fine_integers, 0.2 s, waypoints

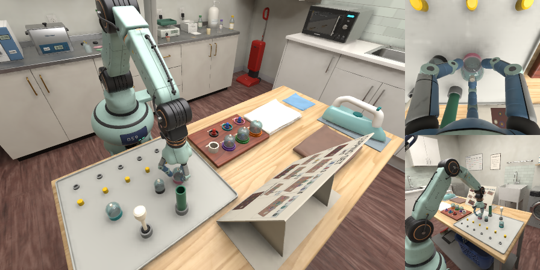R 491 6 44, -1 1 -100, 50 87 0, 39, tips 0 -28 146, 24 14 145, -23 13 146. Base. Camera 872 -198 588, -60 47 -65, 60 80 4
49052,635,4441,-8137,-30257,-51,3896,0,-2807,14583,2379,1366,14531,-2331,1349,14558,0,0,0

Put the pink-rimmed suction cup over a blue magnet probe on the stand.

48981,706,5341,-8137,-30257,-53,2307,0,-1324,13939,512,246,13589,-419,228,13600,-4,2,0
